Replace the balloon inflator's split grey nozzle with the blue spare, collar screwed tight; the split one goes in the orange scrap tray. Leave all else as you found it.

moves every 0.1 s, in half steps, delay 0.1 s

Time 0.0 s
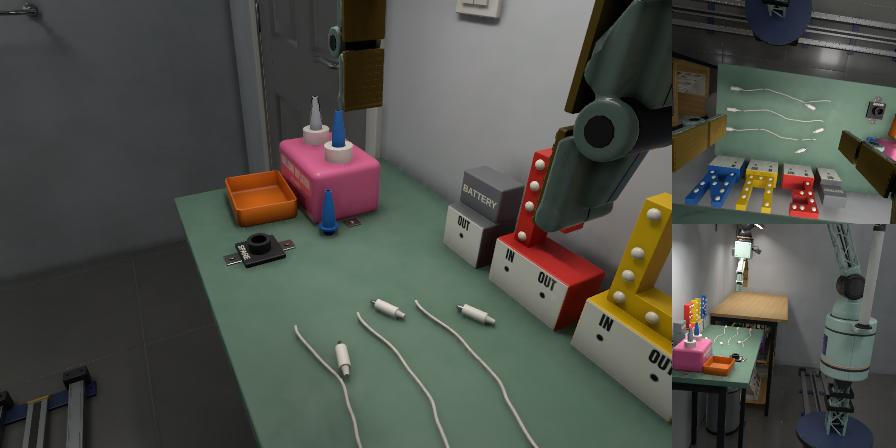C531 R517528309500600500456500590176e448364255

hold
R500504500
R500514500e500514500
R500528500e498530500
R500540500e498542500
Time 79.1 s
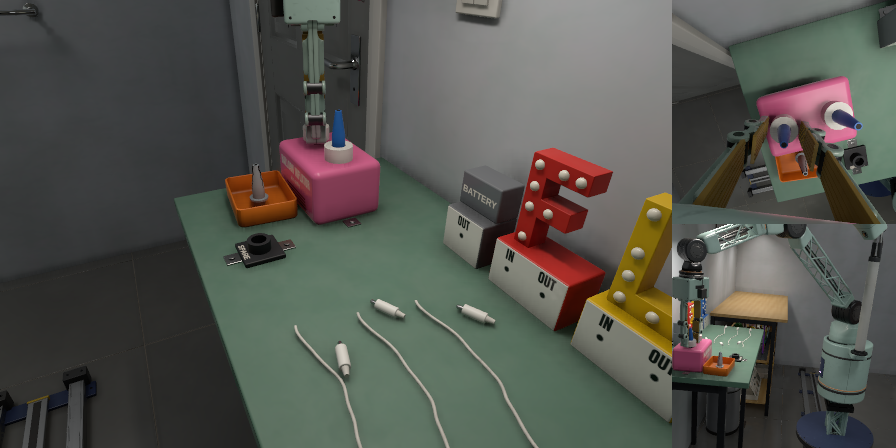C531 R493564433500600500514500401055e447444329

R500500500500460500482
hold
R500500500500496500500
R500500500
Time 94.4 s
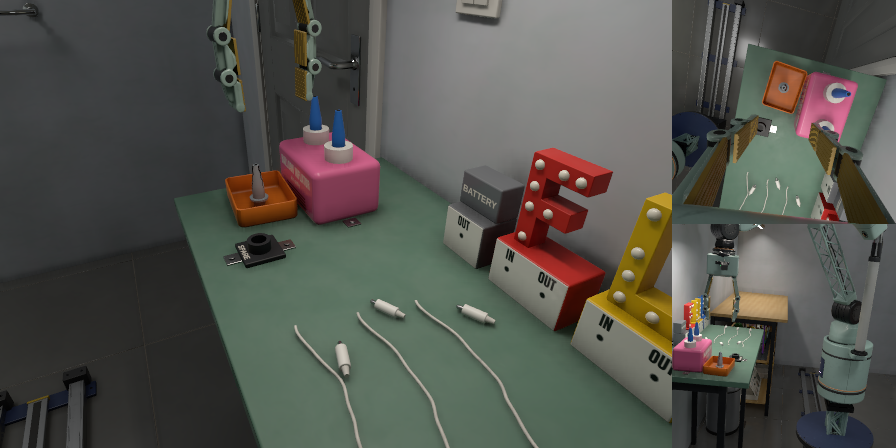C531 R479541403500600500585500552090e434416301

hold
hold
hold
hold
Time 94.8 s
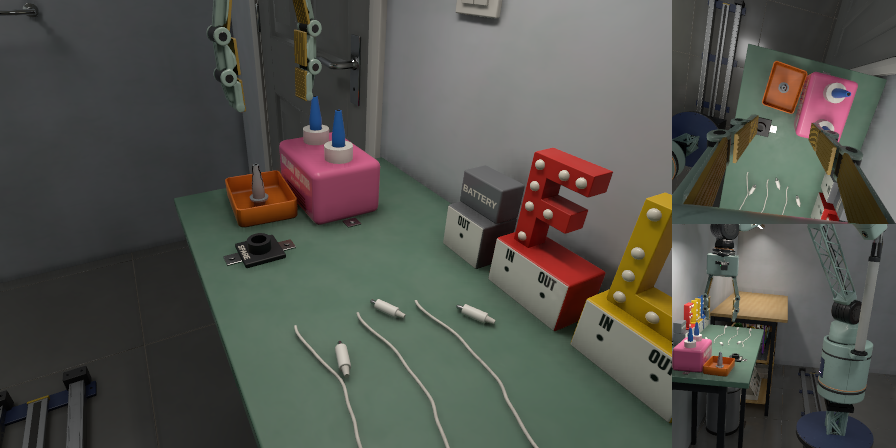C531 R479541403500600500585500552090e435416301

done
